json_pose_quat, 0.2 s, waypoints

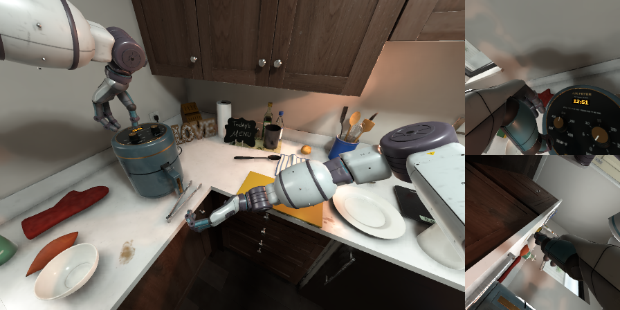R 524 143 1029, 46 89 1, -88 46 -8, 0, tips 83 118 98, 33 101 130, 7 105 137. L 673 402 1300, 1 -7 -100, 5 -100 7, 49, tips 22 -23 153, 30 -93 154, 6 -93 154. Base. Head 0 36. Camera 139 0 1547, 81 0 -59, 0 -100 0
{"right": {"position": [0.524, 0.143, 1.029], "rotation": [0.622, -0.390, 0.585, 0.344], "gripper": 0.000, "thumb": [0.083, 0.118, 0.098], "index": [0.033, 0.101, 0.130], "middle": [0.007, 0.105, 0.137]}, "left": {"position": [0.673, 0.402, 1.300], "rotation": [0.034, 0.999, 0.025, 0.003], "gripper": 0.049, "thumb": [0.022, -0.023, 0.153], "index": [0.030, -0.093, 0.154], "middle": [0.006, -0.093, 0.154]}, "base": [0.000, 0.000, 0.000], "head": [0.001, 0.628]}

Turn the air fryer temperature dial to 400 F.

{"right": {"position": [0.524, 0.143, 1.030], "rotation": [0.622, -0.391, 0.585, 0.344], "middle": [0.006, 0.106, 0.137]}, "left": {"position": [0.693, 0.407, 1.276], "rotation": [0.032, 0.999, 0.018, 0.004], "gripper": 0.045, "thumb": [0.022, -0.025, 0.153], "index": [0.030, -0.092, 0.154], "middle": [0.006, -0.092, 0.154]}, "base": [0.001, 0.000, 0.000]}
